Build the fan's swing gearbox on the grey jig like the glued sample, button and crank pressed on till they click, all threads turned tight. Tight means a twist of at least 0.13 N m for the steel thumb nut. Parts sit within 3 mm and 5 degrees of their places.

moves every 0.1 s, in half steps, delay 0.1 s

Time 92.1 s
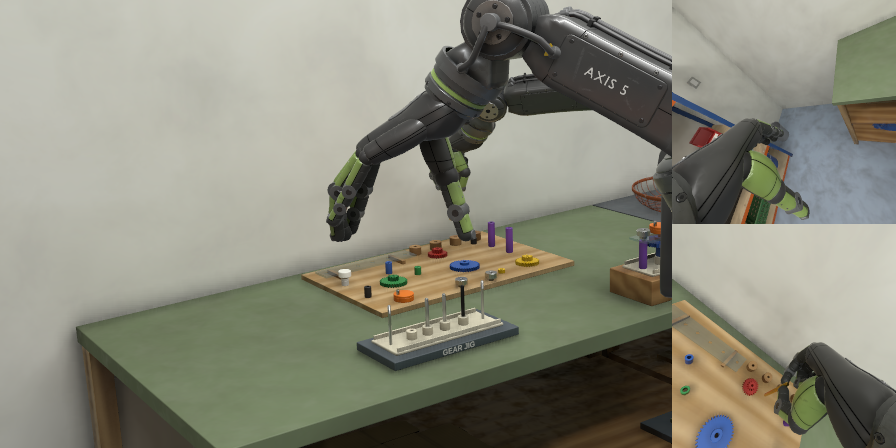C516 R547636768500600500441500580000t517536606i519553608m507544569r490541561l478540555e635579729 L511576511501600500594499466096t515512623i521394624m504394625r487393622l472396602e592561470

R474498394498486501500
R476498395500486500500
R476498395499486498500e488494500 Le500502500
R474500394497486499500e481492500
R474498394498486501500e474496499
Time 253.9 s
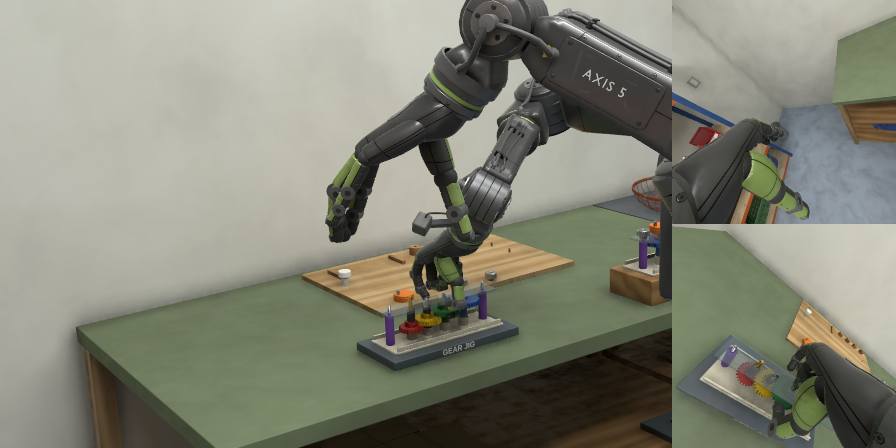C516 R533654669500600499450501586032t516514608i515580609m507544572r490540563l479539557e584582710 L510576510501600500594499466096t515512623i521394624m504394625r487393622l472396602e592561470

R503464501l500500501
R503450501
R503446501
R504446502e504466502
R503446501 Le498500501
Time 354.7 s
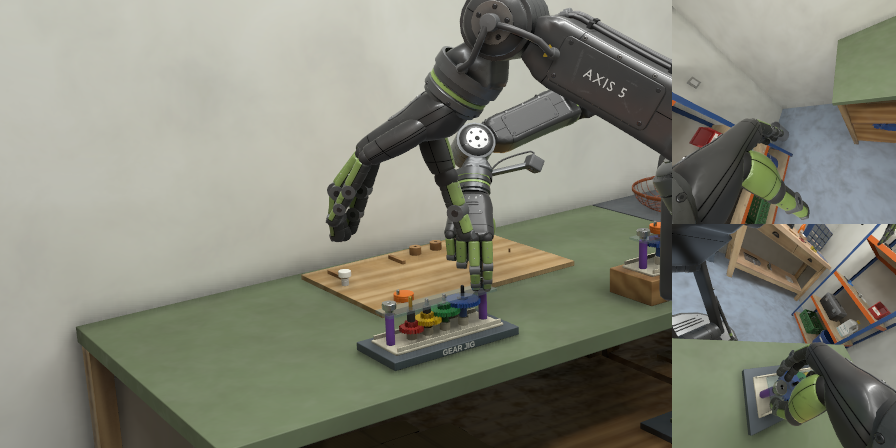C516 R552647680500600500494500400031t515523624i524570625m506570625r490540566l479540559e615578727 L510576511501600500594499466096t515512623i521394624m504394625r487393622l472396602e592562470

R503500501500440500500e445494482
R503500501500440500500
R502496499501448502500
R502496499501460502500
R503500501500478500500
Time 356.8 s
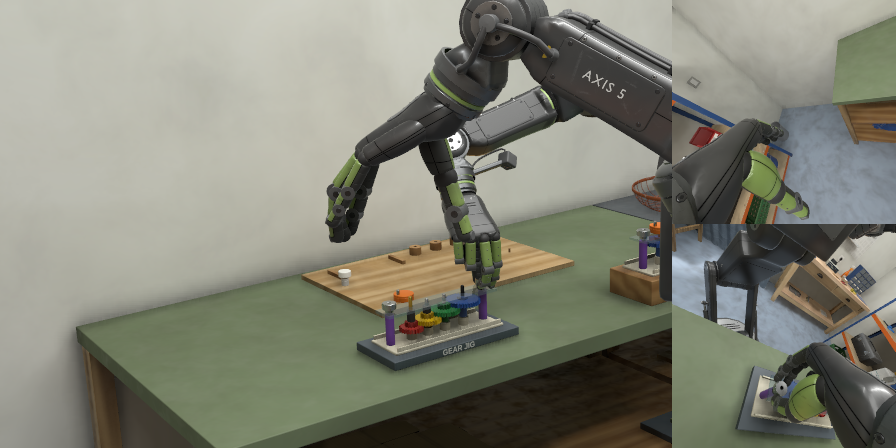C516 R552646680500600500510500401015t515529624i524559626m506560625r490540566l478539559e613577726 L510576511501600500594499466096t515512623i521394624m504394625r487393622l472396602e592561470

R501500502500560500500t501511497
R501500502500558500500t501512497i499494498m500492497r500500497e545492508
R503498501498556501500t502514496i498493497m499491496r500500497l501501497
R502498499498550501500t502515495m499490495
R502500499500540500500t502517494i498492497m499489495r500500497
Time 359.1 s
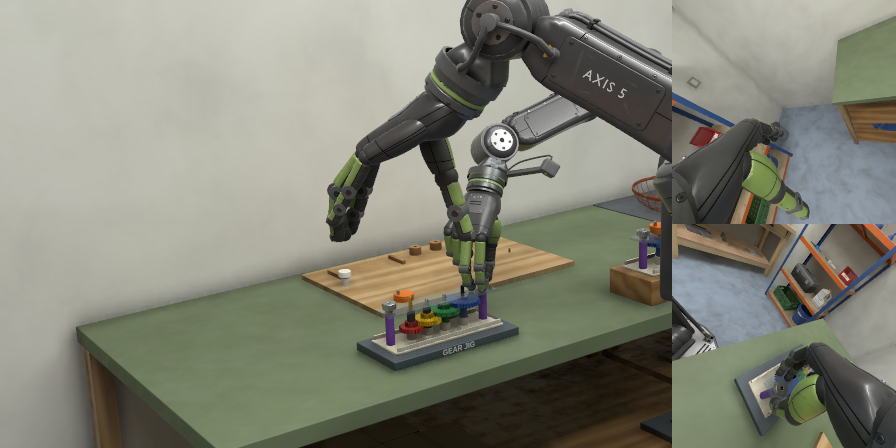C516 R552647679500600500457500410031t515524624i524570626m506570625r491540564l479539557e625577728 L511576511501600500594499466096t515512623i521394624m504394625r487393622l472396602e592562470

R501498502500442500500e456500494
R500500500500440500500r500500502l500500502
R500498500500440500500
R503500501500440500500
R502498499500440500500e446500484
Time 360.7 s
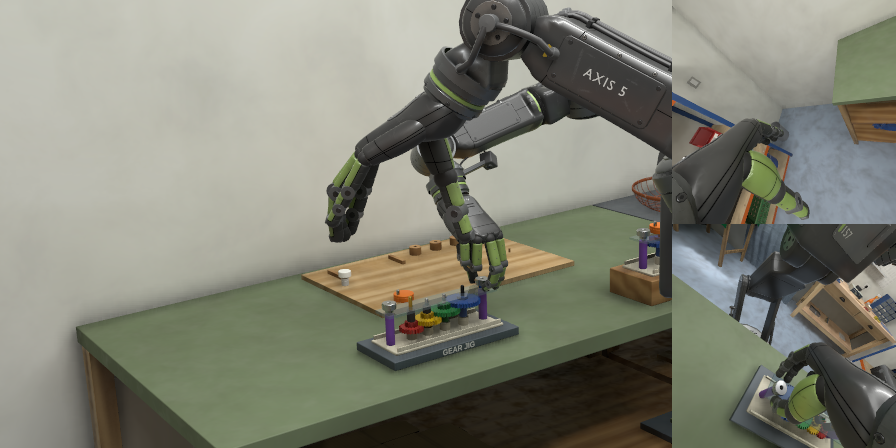C516 R552647680501600500550499413022t515527624i524564626m506565625r491540566l478539560e603578722 L510576510501600500594499466096t515512623i521394624m504394625r487393622l472396602e592561470

R503498501498504501500t500503500m500495500
R503498501500508500500t500504500m500495500e505494501
R503498501500512500500t500500499m500495500e509494504
R503498501500518500500t500502500i500498500m500499500
R503498501500526500500t501510497i499494498m500496497r500501499l500500499
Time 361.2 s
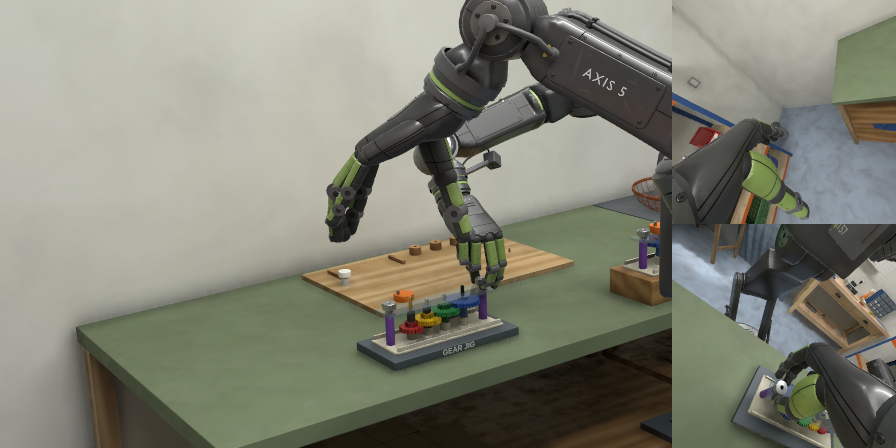C516 R552646680501600499541499409019t515528624i524565626m506560626r491540566l478539560e605578723 L510576510501600500594499466096t515512623i521394624m504394625r487393622l472396602e592561470

R501498502500534500500t502519495i498490497m500493496r500500497l501500497
R502500503500546500500t502517495
R503498501501554502500t502518494m500492497r500500497l501501497e549494515
R504498500501558502500t502516495r500500497l501501497
R503498501498558501500t503518494i499492498m499491496
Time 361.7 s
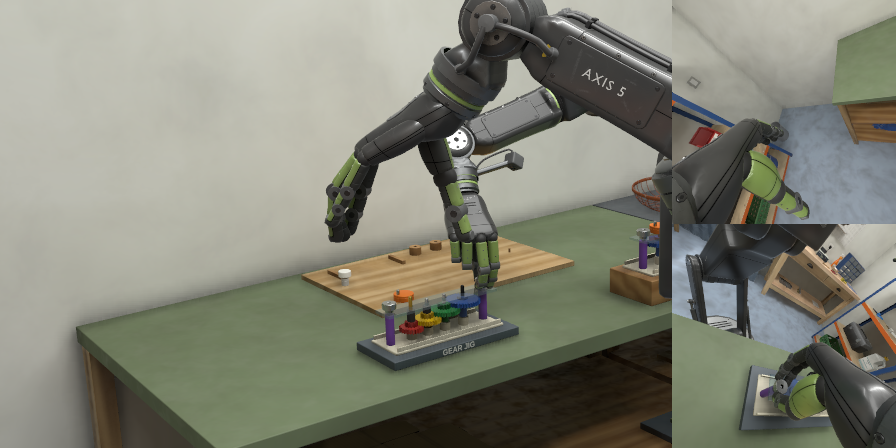C516 R552647680500600500505500400013t515532624i523561625m507560625r491540563l479539556e616577727 L510576511501600500594499466096t515512623i521394624m504394625r487393622l472396602e592561470

R503498501498558501500t503521492i499491497m499490495r499500497l500500498
R502498499500558500500r499500497l500500498e546490507
R502498496500550500500t503522493i498490497m500489496l500500498
R502498496498540501500r500501497l500501498
R501498497498522501500
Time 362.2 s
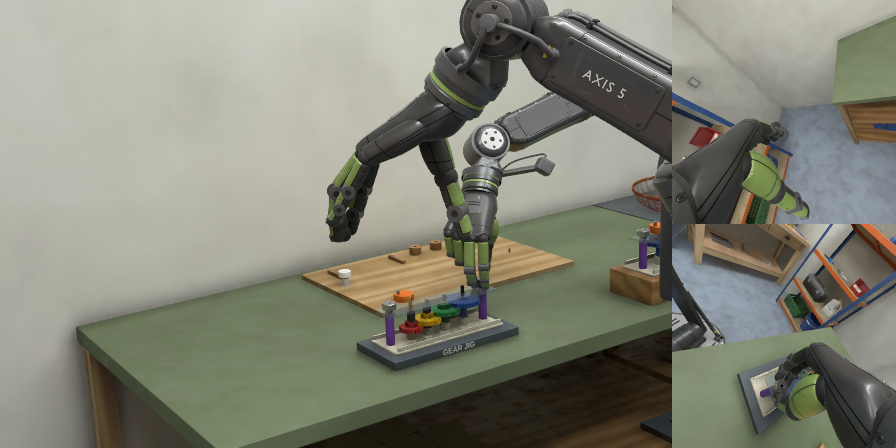C516 R552647680500600500456500410012t514532624i523560625m506559625r490540559l479540553e626576729 L511575511501600500594499466096t515512623i521394624m504394625r487393622l472396602e592562470

hold
hold
Rt503518494i499494498m499492496r500501499l500501499
Rt501506498i500498499m500497499r500501500l500501500
Rt500499500i500501500m500501500r500499500l500500501
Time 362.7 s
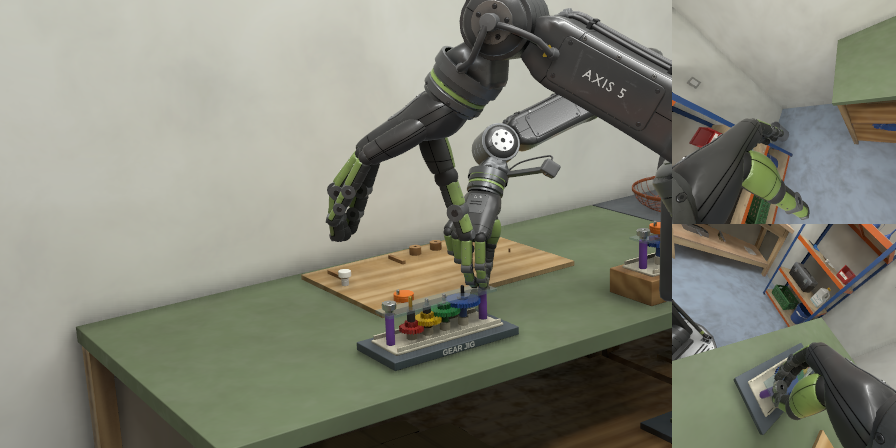C516 R552647680500600499450499414013t514531624i523560625m506559625r490541557l478542551e627576729 L511576511501600500594499466096t515512623i521394624m504394625r487393622l472396602e592562470

Rt500497500i500503500m500503500r500499501l500499501
Rt500496500i500505500m500505500
Rt501493500i500511501m500512500r500500503l500500502
Rt501493500i500507501m500510500r500499504l500500503
Rt501497500m500506500r500500507l500499503
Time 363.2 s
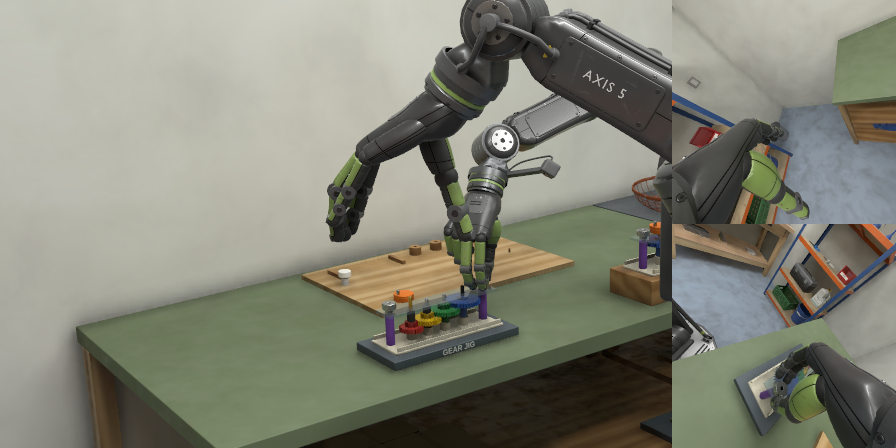C516 R552647679500600499450499413031t515523625i524569626m507569625r490540560l478541554e627576729 L511576511501600500594499466096t515512623i521394624m504394625r487393622l472396602e592562470

hold
Rt500502500l500500502
Rr500500502l501500502
hold
R501498502500496500500l500500502
R501498502500476500500l500500502
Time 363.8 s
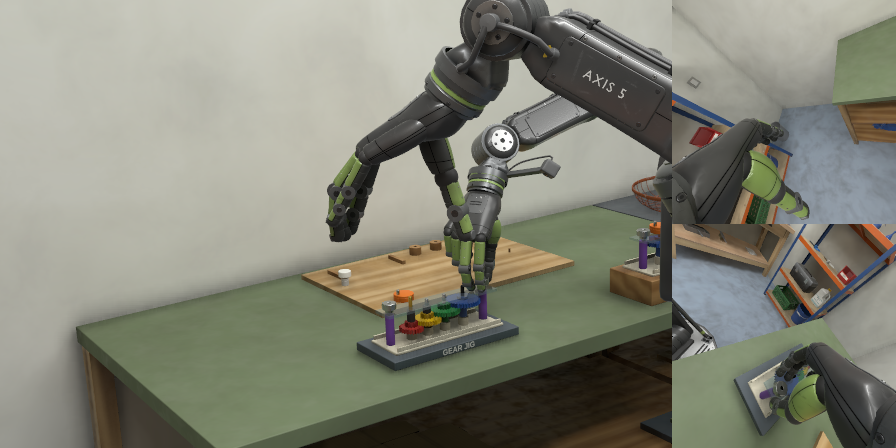C516 R552647679500600499451499413031t515524625i524569626m507570625r490540566l479540557e627576729 L511576511501600500594499466096t515512623i521394624m504394625r487393622l472396602e592562470

R503498501502452499500
R501498502502442499500
R501500502500440500500l501499501e450500491
R501500502500440500500
R502498499500438500500
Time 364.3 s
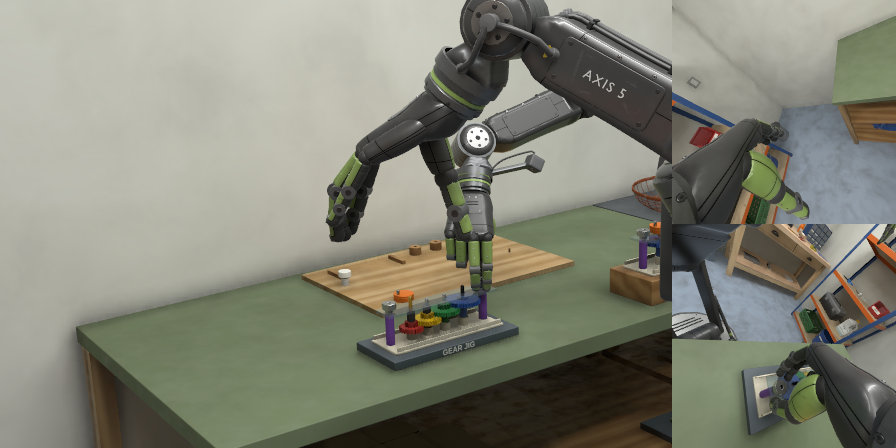C516 R552646680500600500494500400031t515524625i524569626m507570625r490540566l479539559e615577727 L510576511501600500594499466096t515512623i521394624m504394625r487393622l472396602e592562470

R502498499500438500500
R502498499500442500500e446496481
R502500499500450500500
R502498499500460500500
R503498501500478500500
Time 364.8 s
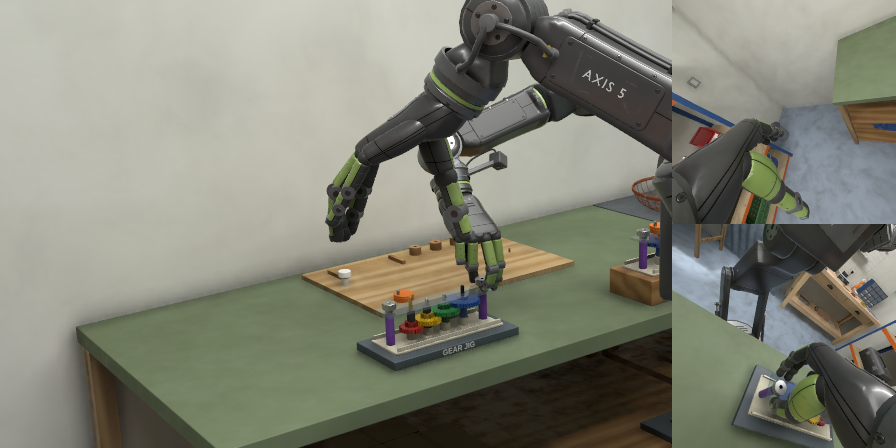C516 R552647679500600499545499411031t515524625i524569626m507570625r490540566l479539560e603577722 L510576510501600500594499466096t515512623i521394624m504394625r487393622l472396602e592562470

hold
hold
R505500504t500506500i500493500m500495500
R505500504
Rt500506500i500493500m500495500
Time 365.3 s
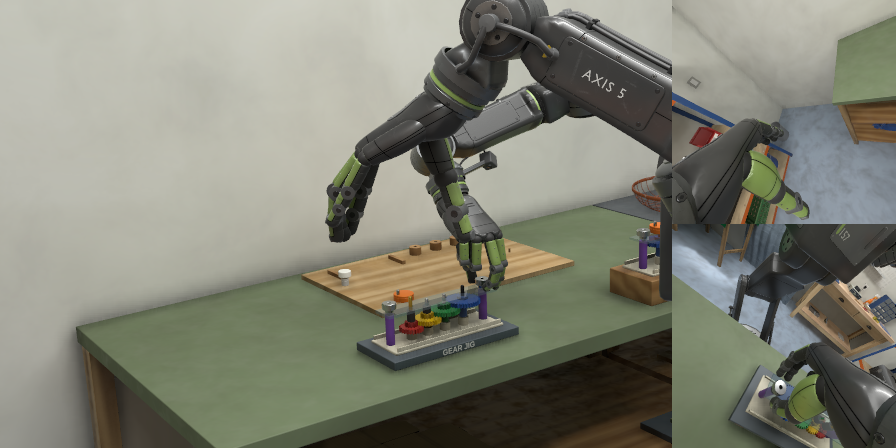C516 R552647680500600499550499413023t515528625i524566626m507567625r490540566l479539560e603578722 L510576511501600500594499466096t515512623i521394624m504394625r487393622l472396602e592562470

R504498502501502502500t500505500i500499499m500495500
R504498502501506502500t500500499m500495500
R504498502500508500500m500495500
R503498501500512500500m500495500
R503498501500518500500t501504499i500499500m500498499
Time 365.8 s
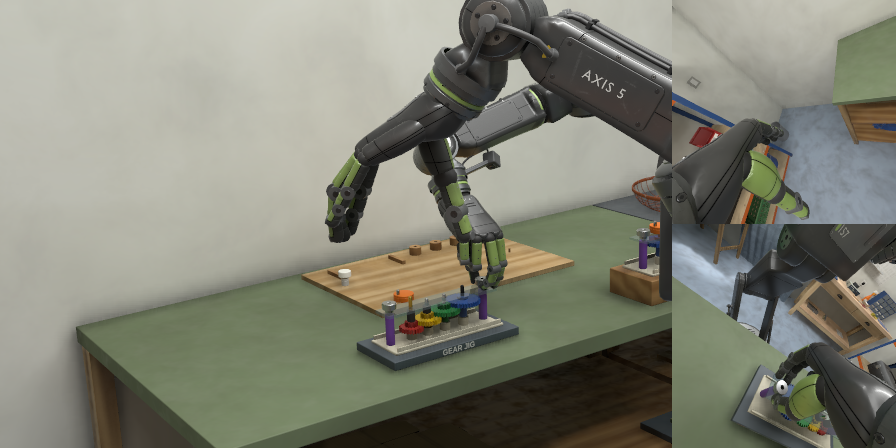C516 R552647680500600500546499411019t515528624i524565625m507561626r490540566l479539560e604578723 L510576511501600500594499466096t515512623i521394624m504394625r487393622l472396602e592562470

R501498502500526500500t501511498i499495499m499496498r500501498l500500498
R501500502500534500500t501512498m499496497r500500497
R503500501500546500500t501509498l501500497e539498514
R503498501498554501500t501510498i500497499m500494498r500500497
R503498501498556501500t502512497i500495499m500494498r500500497l501501497
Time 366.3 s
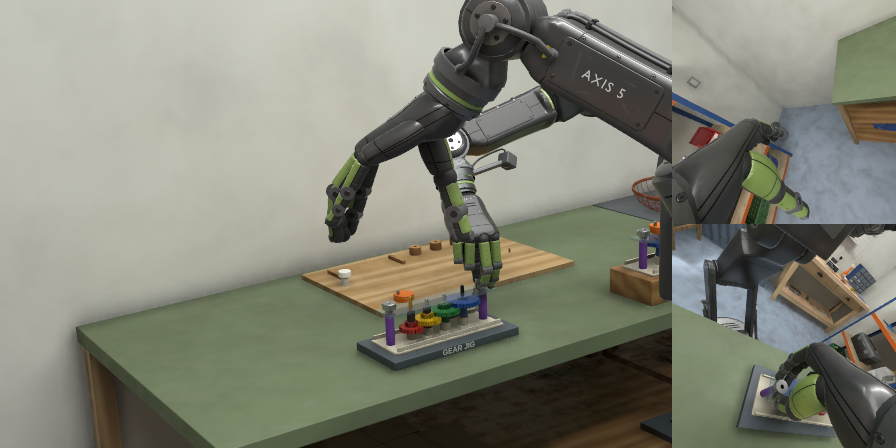C516 R552647680501600500515500401014t514531624i523562625m506560625r491540563l479539557e613577726 L510576511501600500594499466096t515512623i521394624m504394625r487393622l472396602e592561470

R504498500500558500500t502514496i499494498m500493497e548492510
R504498500500558500500t502515495m500492497r500500497l500500498
R503498498500558500500t503517494i499494498m500491496l500500498
R502498499498550501500t504519493i499493497m500490496r499500497l500500498
R501498497498540501500t504520492i499492497l500501498
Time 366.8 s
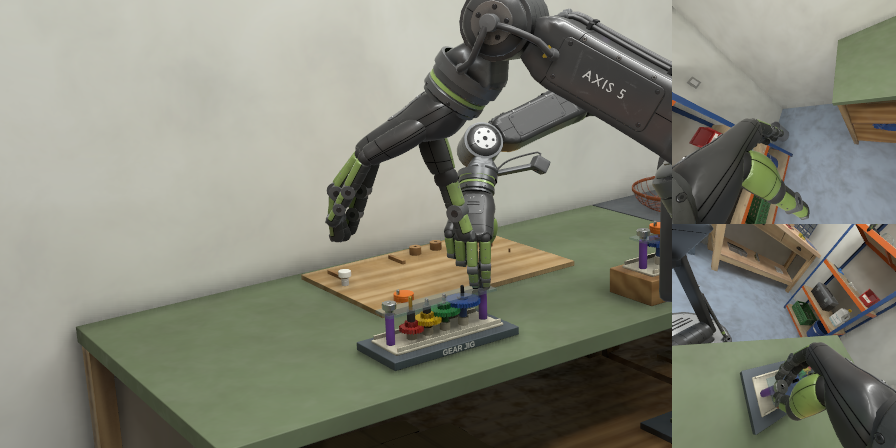C516 R552647680501600500462500407013t514532624i524561625m506560625r491540559l479540554e625576728 L510576511501600500594499466096t515512623i521394624m504394625r487393622l472396602e592562470

R502498496500522500500t504520493r500501498l500501498
Rt503520493
hold
Rr499501499l500501499
Rt503516495i499495498m499493497
Rt501505499i500498500m500498499r500501500
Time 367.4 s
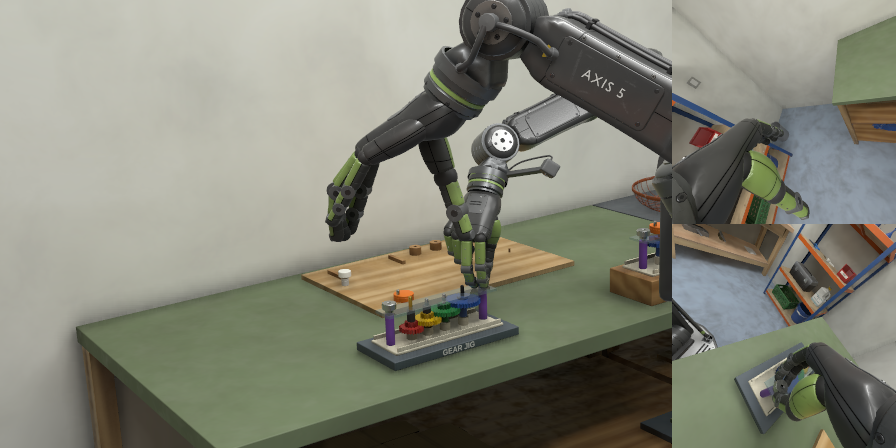C516 R552647680501600499450500414014t514531624i524560624m506560625r490542556l478542551e627576729 L510576511501600500594499466096t515512623i521394624m504394625r487393622l472396602e592562470

Rt500499500i500501500m500501500r501499501l500499501
Rt500497500i500503500m501503500
Rt500496500i500505500m500505500
Rt501494500i500509501m500510500r499500503l500500502
Rt502494500i500506501r499499504l501499505
Rt501497500m500505500r499500507
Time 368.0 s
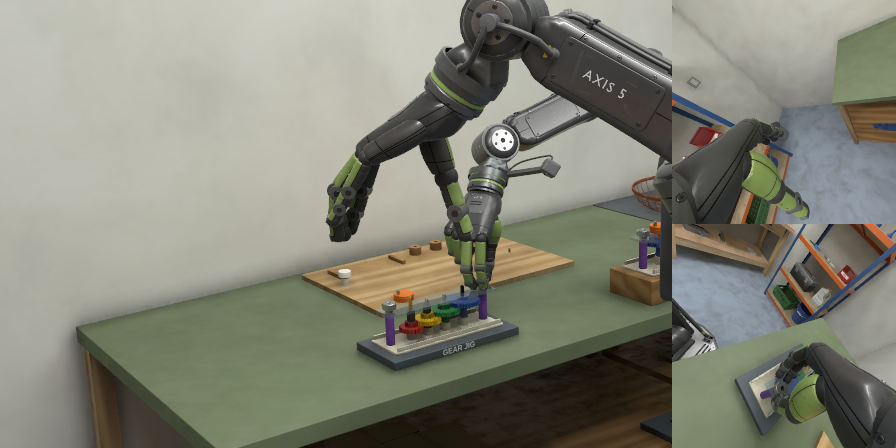C516 R552647679501600500450500413030t515524624i524569625m507570625r490540560l479540555e627576729 L511576510501600500594499466096t515512623i521394624m504394625r487393622l472396602e592562470

Ri500501500r500500505l500499502
Rl500500502
R498498501500496500500r500500502l500500502
R499498503500476500500l501499502
R502498503500452500500l500500502e465500496
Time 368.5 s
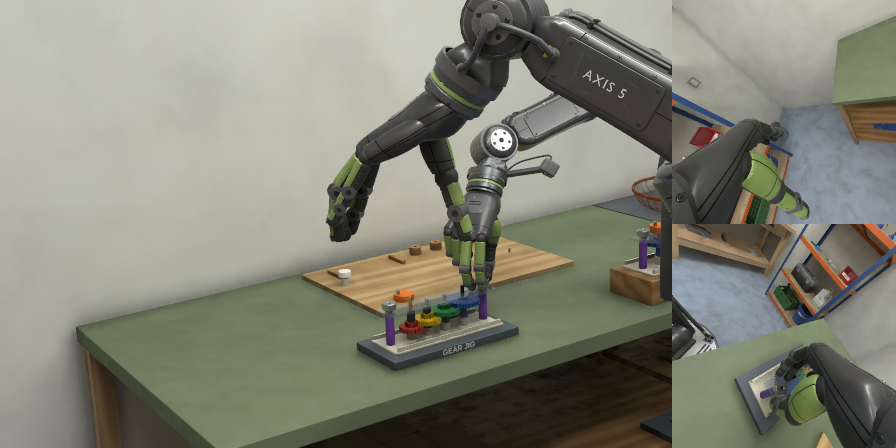C516 R552646680501600500457500410031t515524624i524569625m507570625r490540565l479539558e625577728 L511576511501600500594499466096t515512623i521394624m504394625r487393622l472396602e592562470

R501500502500442500500r500500501
R500500500500440500500l500500501
R502500499500440500500
R502498499500438500500e447500485
R503498501500440500500
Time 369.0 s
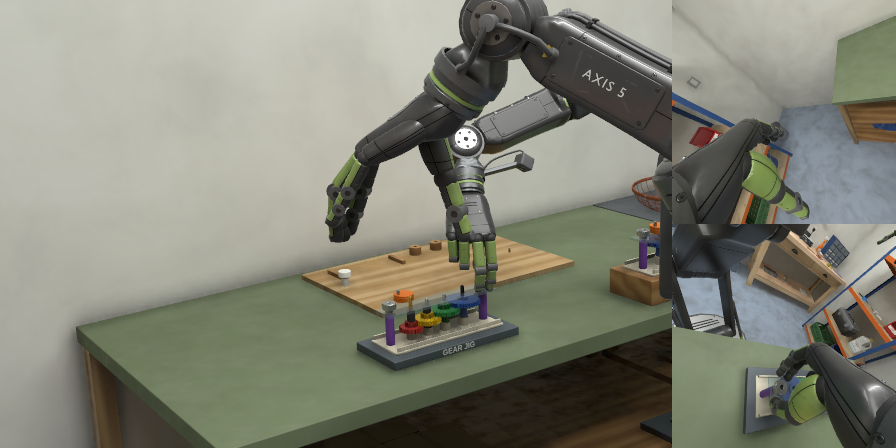C516 R552647680501600499511499401031t515524624i524569625m507570625r490540566l478539560e612577726 L510576511501600500594499466096t515512623i521394624m504394625r487393622l472396602e592562470

R501498502501442502500
R502498499500450500500
R503498498500460500500e466496486
R503498501500478500500
R503498501
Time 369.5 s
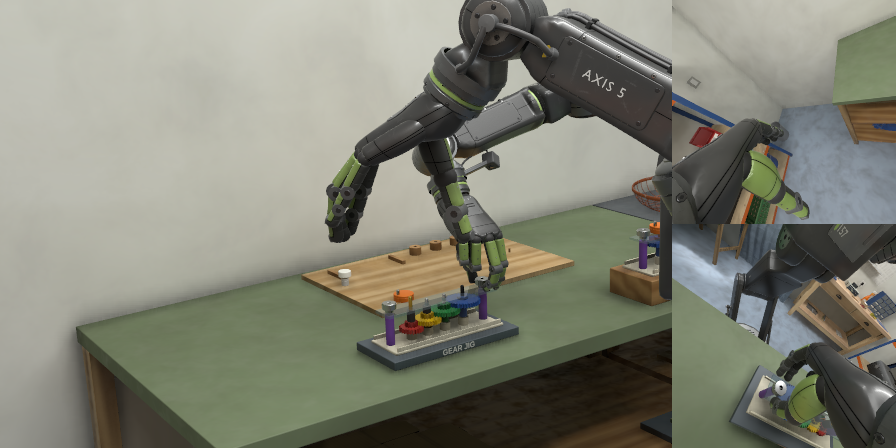C516 R552646679500600499550499413031t515524624i524569625m507570625r490540566l478539560e602577722 L510576510501600500594499466096t515512623i521394624m504394625r487393622l472396602e592562470

hold
hold
R504498502t500504500i500496500m500495500
R504500502
R504500502t500504500i500496500
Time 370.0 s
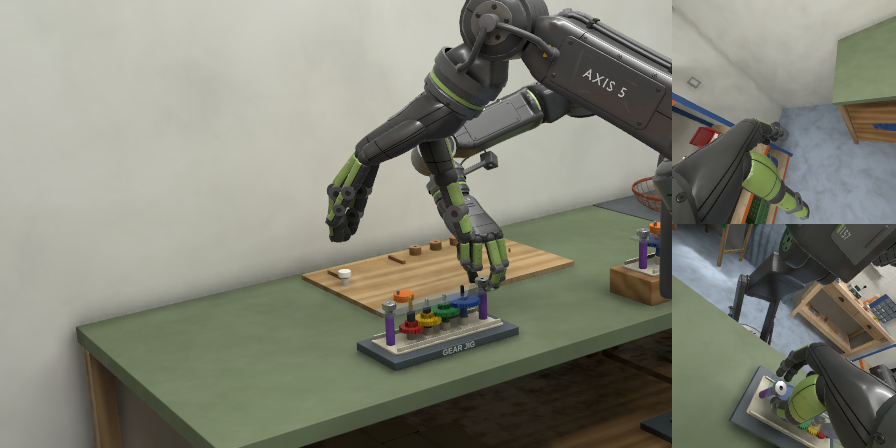C516 R552647680501600499550499413025t515526624i524566625m507567625r490540566l478539560e603577722 L510576511501600500594499466096t515512623i521394624m504394625r487393622l472396602e592562470

R504498502501502502500t500503500i500496500m500495500
R503498501501504502500t500503500i500496500m500495500
R503498501500506500500t500504500i500496500m500495500
R503498501500512500500t500499500i500496500m500495500
R503498501500518500500i500496500m500495500
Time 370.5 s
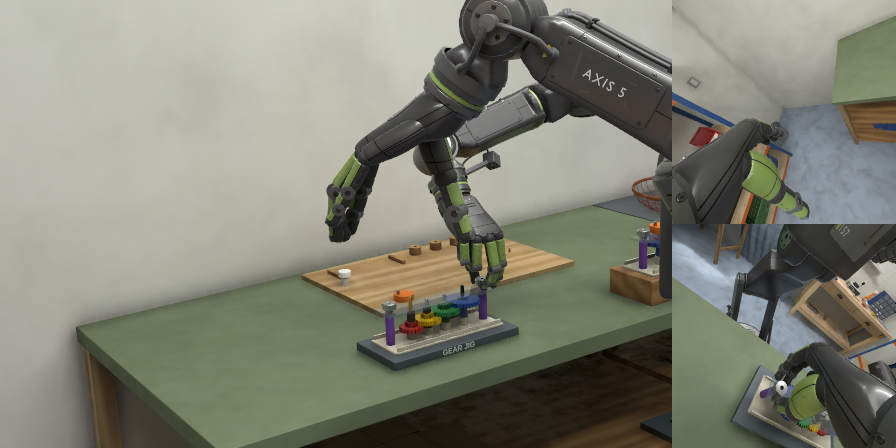C516 R552647680500600500543500410017t515528624i524560625m507560626r490540566l478539560e604577723 L510576511501600500594499466096t515512623i521394624m504394625r487393622l472396602e592562470

R503498501500526500500i500496500m499500500
R501498502500536500500i500495500m500501499
R500500504500546500500i500495500
R500500504498554501500t501506499i499498499m500496499e549494515
R502498503498558501500t501512498i498496498m499492498r500500497l501501498
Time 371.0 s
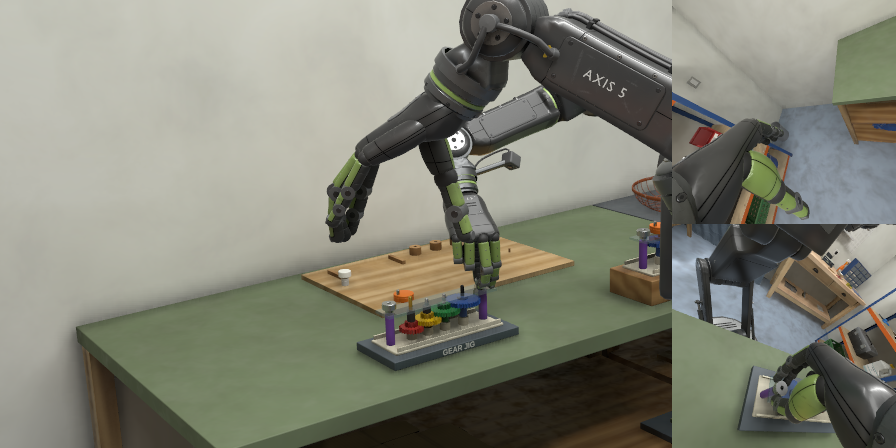C516 R552646680501600500510500401016t515528624i525557626m507561625r490540566l478539560e613577726 L511576510501600500594499466096t515512623i521394624m504394625r487393622l472396602e592562470

R499500503500558500500t502518495i497493496m499489496
R499500503500558500500t502520494i497490496m499488495r500500497l501500497
R501498502501558502500t501517494m500490495r500500497l500500498
R500498500499550503500t501519494i498489496m500489495r500500497l500500498e541490506
R500498500498540501500t501519493r500500497l500500498
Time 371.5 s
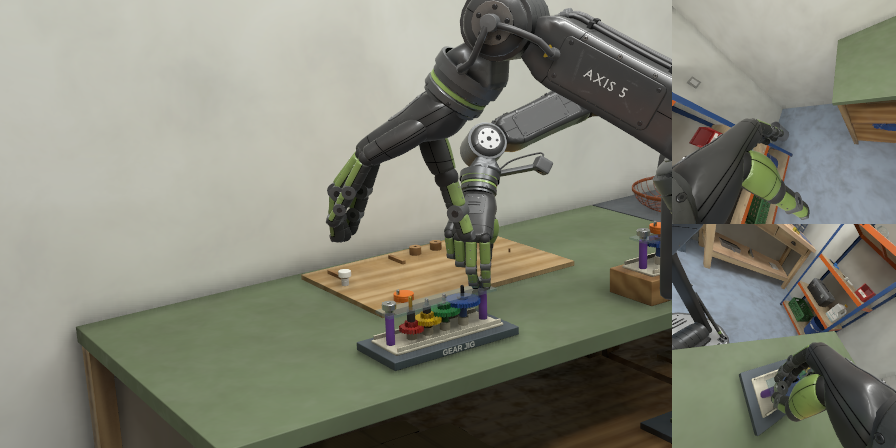C516 R552647680501600500459500409012t515530624i523557625m506559625r490540562l479540556e625576728 L511576510501600500594499466096t515512623i521394624m504394625r487393622l472396602e592562470

R500498500500522500500t500513496i499493497m500492497r500500497l501501498
R500498500l501501498
Rr500501497l500501498
R500498500500500500500t500514496l500500498
hold
Ri499494498r500501499l500501498
Rt500512497i499495498m500493497l500501499
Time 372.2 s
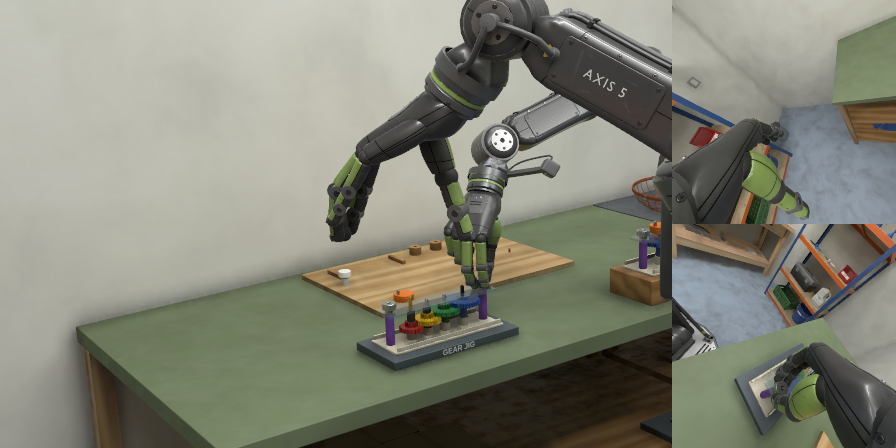C516 R552647679501600500450500413013t515530624i524557625m506559625r490541557l478541551e627576729 L511576511501600500594499466096t515512623i521394624m504394625r487393622l472396602e592562470

Rt500504499i500498499m500498499l500500501
R501498502t500499500i500501500m500501500r500499501l500499501
Rt500497500i500503500m500503500
Rt500495500i500505500m500505500
Rt500492500i500512500m500512500r500500502l501499503
Rt500496500i499511500m500510500r499501505l501499504
Rt500499500i499507501m500506500l500499503
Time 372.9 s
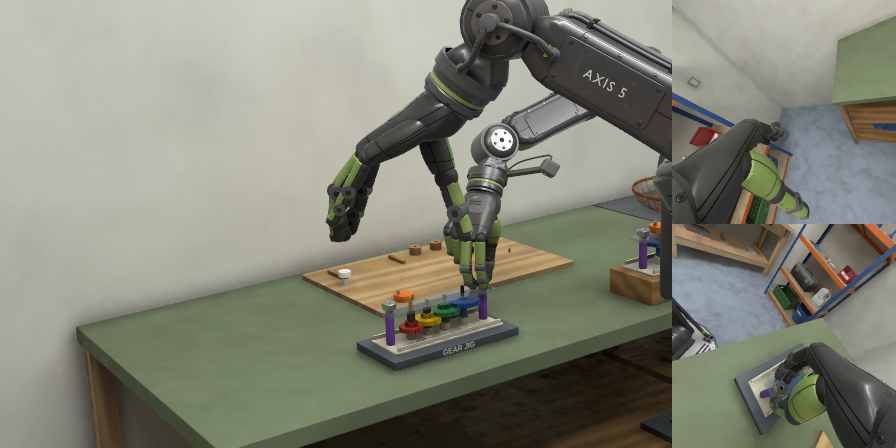C516 R552646680501600500450500413031t515522624i524568625m507569625r490540560l479539555e627576729 L510576511501600500594499466096t515512623i521394624m504394625r487393622l472396602e592562470

Rr500500503
Rm500499500r500500502l500500502
R502498499500496500500t500501500i500499500r500500502
R503498501500476500500r500500502
R502500503500452500500r500500502l501500502
R499500503500442500500
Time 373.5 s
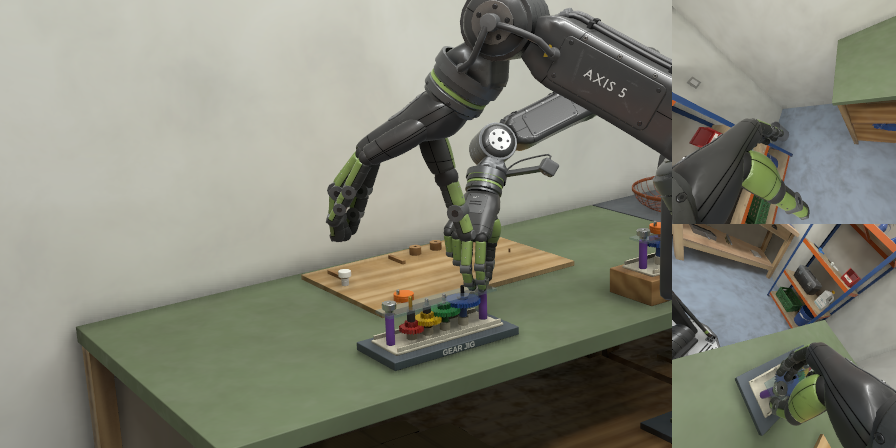C516 R552646680501600500467500406031t515524624i524570626m507570625r490541565l478539558e623576728 L511576511501600500594499466096t515512623i521394624m504394625r487393622l472396602e592562470

R500498500500438500500
R500498500500438500500l500500501e445496486
R503498501500440500500 Le504498500
R503498501500440500500
R502498499500442500500
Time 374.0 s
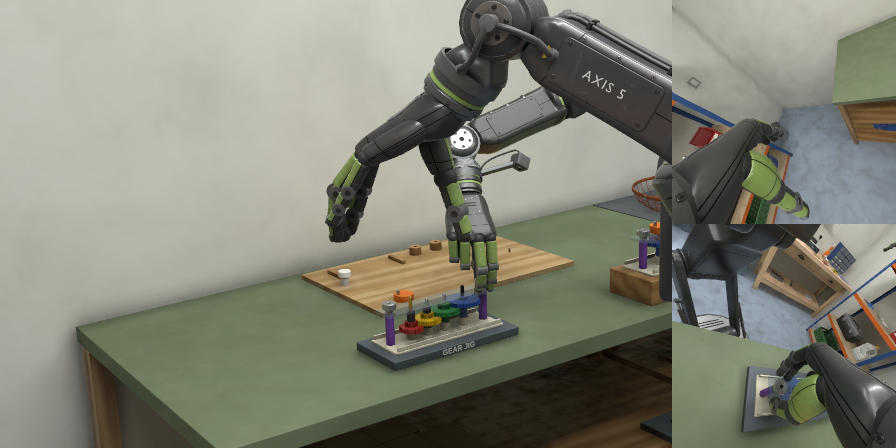C516 R552646680500600499523499403031t515524624i524570626m507570625r490541566l479539560e609576725 L510575511501600500594499466096t515512623i521394624m504394625r487393622l472396602e592561470

R502502499500450500500
R502498499501460502500
R504498500500478500500
hold
hold
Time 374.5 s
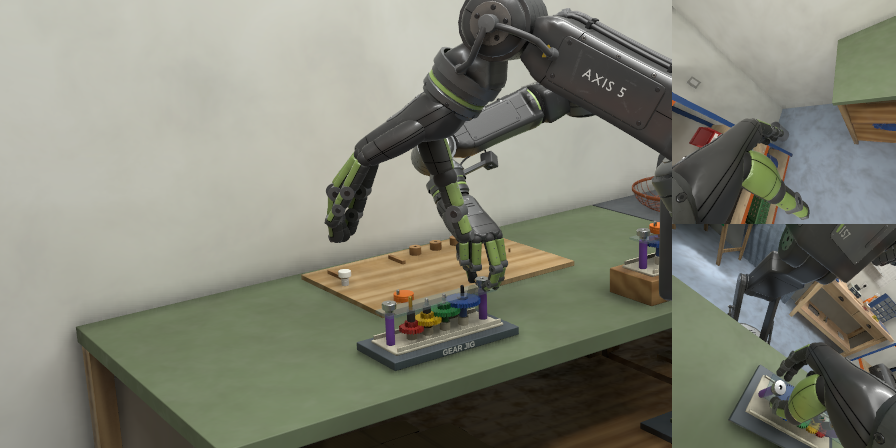C516 R552646679500600499550499414031t515524624i524570626m507570625r490541566l479539560e602577722 L510576510501600500594499466096t515512623i521394624m504394625r487393622l472396602e592561470

hold
R502498503t500504500i500494500m500495500
hold
R502498503t500504500i500494500m500495500
R504500502501502502500t500504500i500494500m500495500
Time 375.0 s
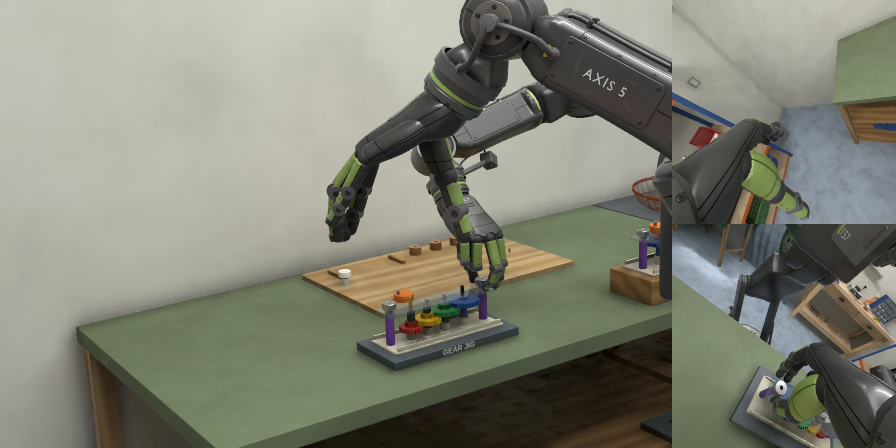C516 R552646680501600499550499413023t515527624i524565626m507566625r490541566l479539560e603577722 L510576511501600500594499466096t515512623i521394624m504394625r487393622l472396602e592561470

R504500502501504502500i500494500m500495500
R503498501500508500500t499504500i500494500m500495500
R503498501500512500500t500499500i500493500m500494500
R501498502500518500500t500504499i500497499m500498499
R501500502500526500500t501513496i499494497m499495497r500500498l500500498
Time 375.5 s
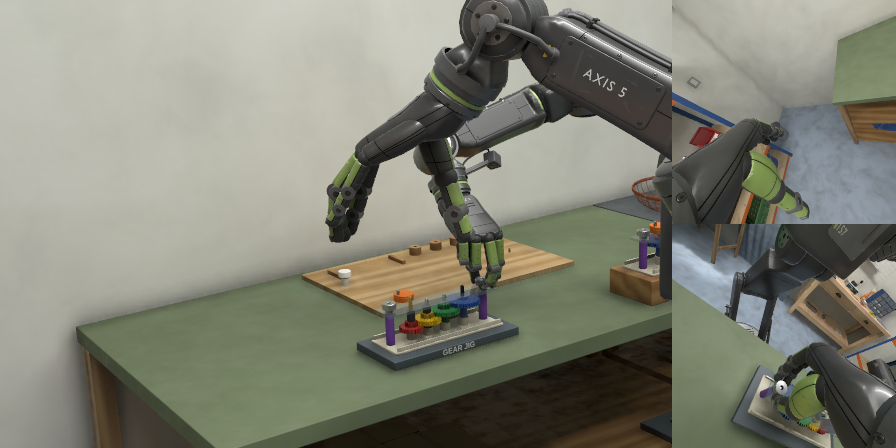C516 R552646680501600500542500409015t515528624i524558627m507560626r490541566l479539560e605577723 L510576510501600500594499466096t515512623i521394624m504394625r487393622l472396602e592561470

R501500502500534500500t503522493i498491496m499491495r500500497l501500497
R502498503500546500500t503523492i497489495m499491495e539496514
R501498502500554500500i497489496m500490496r500500497l501501497
R501498502500558500500t504521493i497488496r500500497
R501498502499558503500l500500498
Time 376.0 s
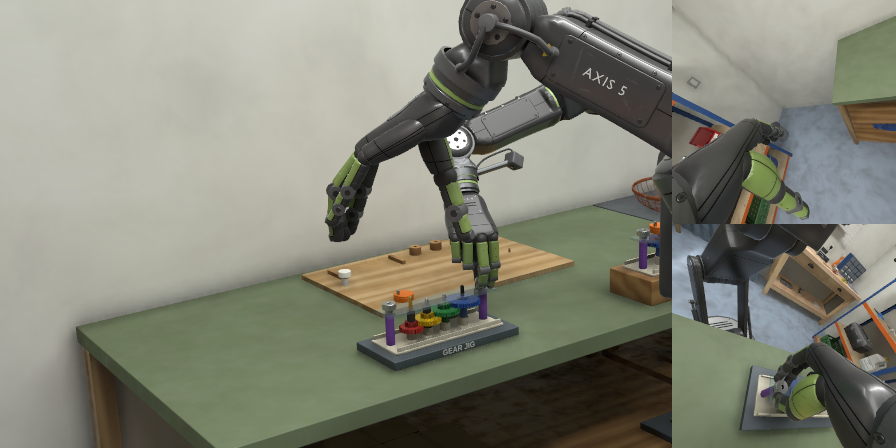C516 R552647680501600500499500400012t514532624i524558626m506560625r490541562l479540556e615577727 L510576511501600500594499466096t515512623i521394624m504394625r487393622l472396602e592561470

R503498501499558503500t504517494i498489496m499491496r500500497l500500498e550492509
R503498501500558500500t504515495i498490496m499492496l500500498
R500498500500550500500t504514496m499493497r500501497l500501498
R499498498500540500500t504516495m500492496l500501498
R501498497498522501500t504517495r500501498l500501498
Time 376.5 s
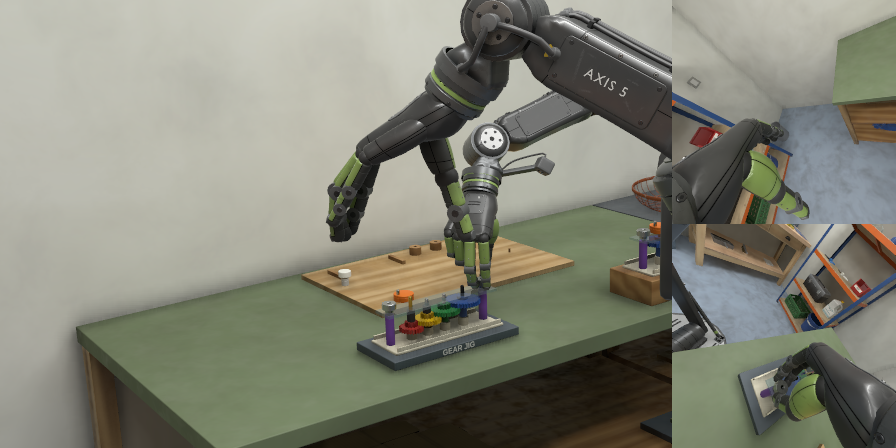C516 R552647680501600500456500410012t514531624i524558625m506559625r490541558l479540553e626576729 L511576510501600500594499466096t515512623i521394624m504394625r487393622l472396602e592561470

Rt505519494
R500498500500500500500t505520493i497490496r499501499l500501499
Rt505522492i497489496m500491496
Rt504517495i498491497m500493497r500501499
Rt501506499i500497499m500498499r501500500
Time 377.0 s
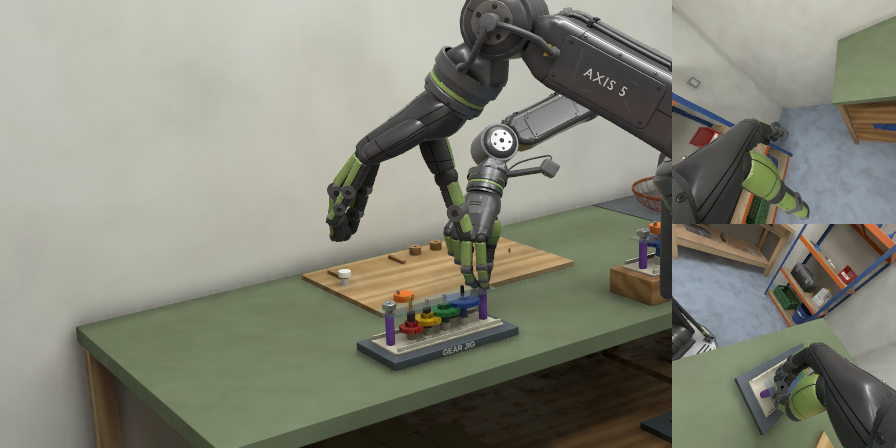C516 R552647680501600500451500413012t514531624i524558626m506559625r490542556l478542551e627576729 L511576511501600500594499466096t515512623i521394624m504394625r487393622l472396602e592561470

Rt500499500i500501500m500501500l500499500
Rt500497500i500503500m500503500
Rt500495500i500505500m500505500
Rt500492500i500512499m500511500r499499504l500500503
Rt501493500m500508500l501499503
Rt501498500i499507500r499499507l501499506
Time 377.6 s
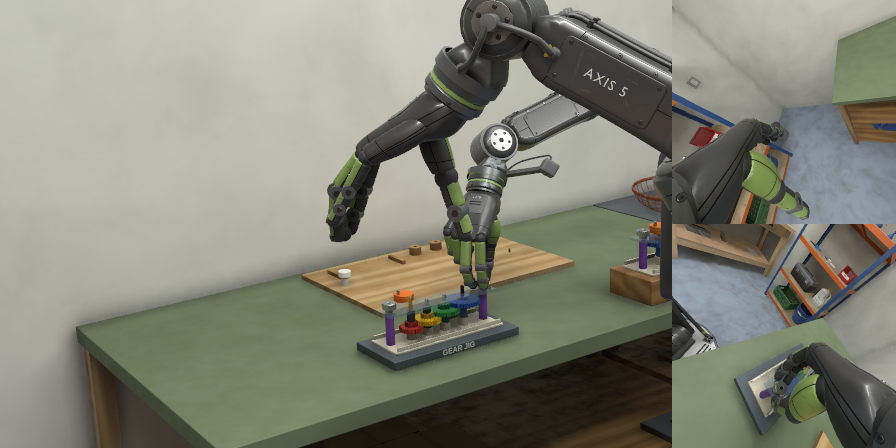C516 R552647679501600500451500413031t514522624i524568625m506569625r490541559l478541553e626576729 L510576511501600500594499466096t515512623i521394624m504394625r487393622l472396602e592561470

Rr500499505
Rt500502500r500499505l500499504
Ri500499500r500500502
Rr500500502l500500502
R501498502500496500500
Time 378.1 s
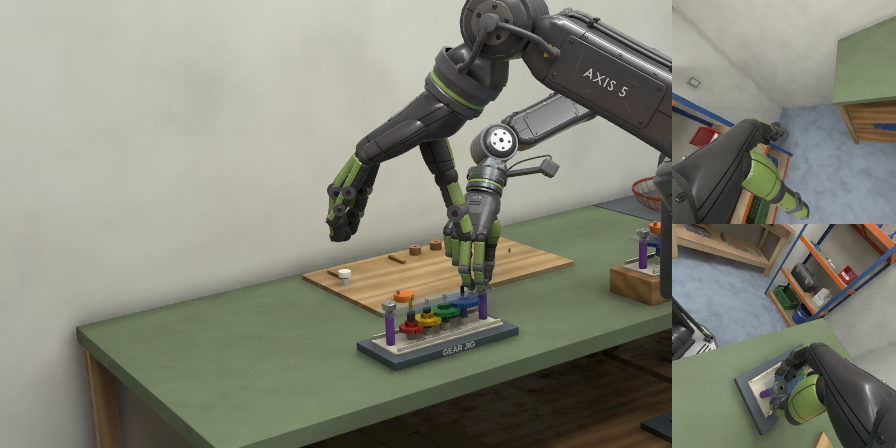C516 R552647679501600500451500413031t515523624i524570625m506570625r490540565l478539559e626576729 L511576511501600500594499466096t515512623i521394624m504394625r487393622l472396602e592561470

R502498503500476500500l501500501
R502498503500454500500
R501500502500442500500e454502493
R500500500500438500500
R500500500500438500500
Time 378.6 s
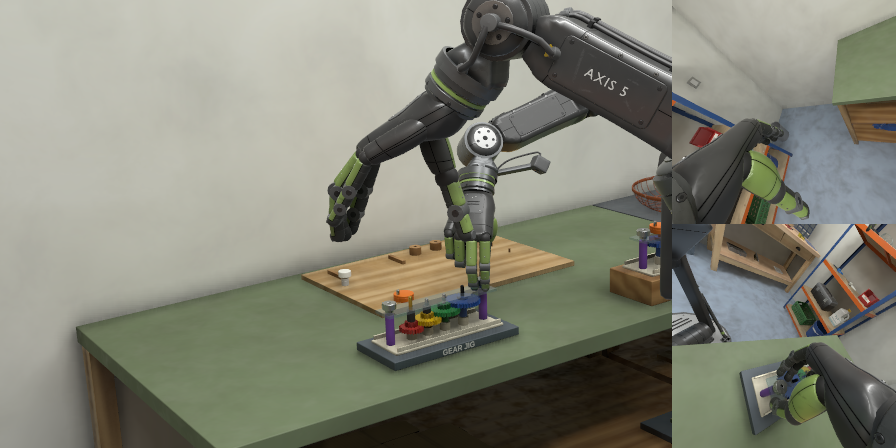C516 R552646680501600500489500401031t515523624i524570625m506570625r490540566l479539560e618577727 L510575511501600500594499466096t515512623i521394624m504394625r487393622l472396602e592561470

R502500499500440500500
R503498501500440500500e447498483
R503498501500442500500
R502498499503450501500
R503498498500460500500
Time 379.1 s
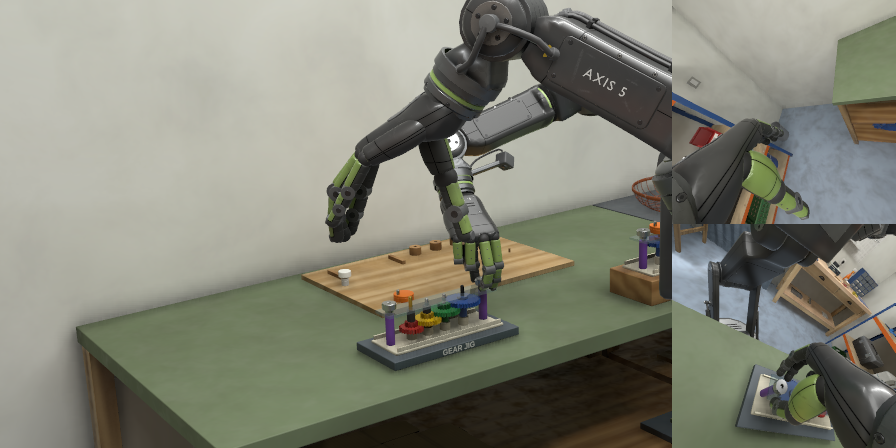C516 R552647680500600500541500409031t515523624i524570625m506570625r490540566l479539560e605577723 L510576510501600500594499466096t515512623i521394624m504394625r487393622l472396602e592561470

R504498500500478500500
R503498501
hold
R503498501500500500500
Rt500505500i500495500m500496500
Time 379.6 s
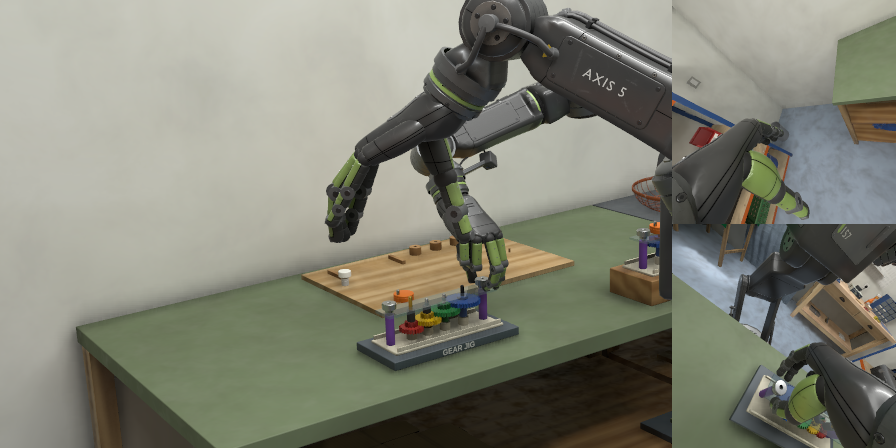C516 R552646680501600500550499414031t515523624i524570625m506570625r490540566l479539560e602578722 L510576511501600500594499466096t515512623i521394624m504394625r487393622l472396602e592561470

hold
R502498503i500495500m500496500
R502498503500502500500t500504500i500495500m500496500
Rt500504500i500495500m500496500
R503500501500504500500t500504500i500495500m500496500
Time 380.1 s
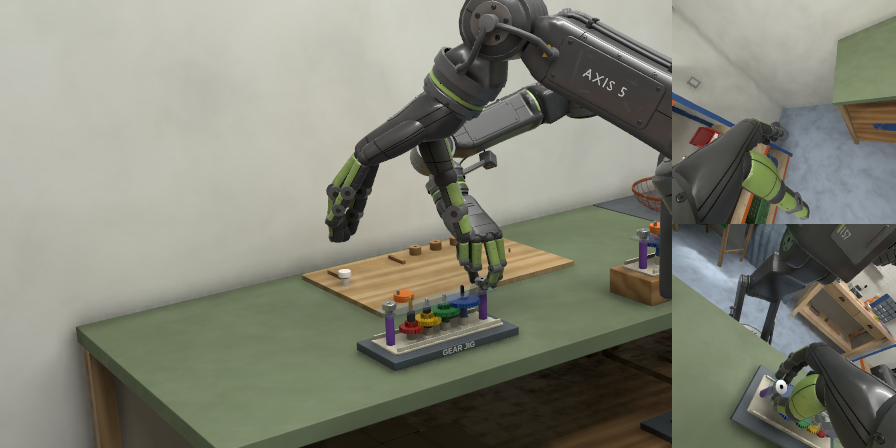C516 R552646680501600500550499413018t515529624i524562625m506564625r490540566l479539560e602578722 L510576511501600500594499466096t515512623i521394624m504394625r487393622l472396602e592561470

R503500501500508500500t500499500i500495500m500496500
R503498501500512500500i500499500m500496501
R503498501500518500500m500495501
R503500501501526502500t501506499i499496499m500499499e521494508
R502500503501534502500t501515497i499492498m500496497r500500497l500500498
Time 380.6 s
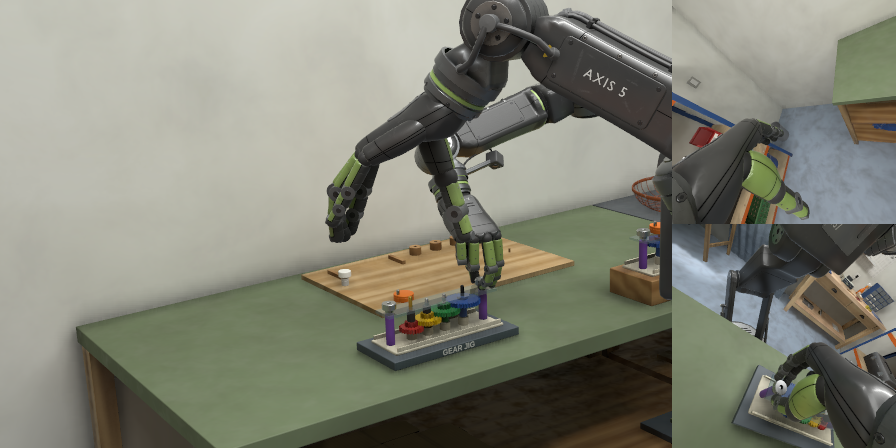C516 R552646680501600500537500407016t515528625i524560626m506559626r490540566l479539560e606577723 L510576510501600500594499466096t515512623i521394624m504394625r487393622l472396602e592561470

R502498503500546500500t502520494i498490497m499494496
R502498503498554501500t502516495r500500497l501500497
R501498502498558501500t504516495i498489496m499492496r500500497l501501497e548494513
R503498501500560500500m500492497r500500497
R500498500500558500500t505516495r500500497l500500498
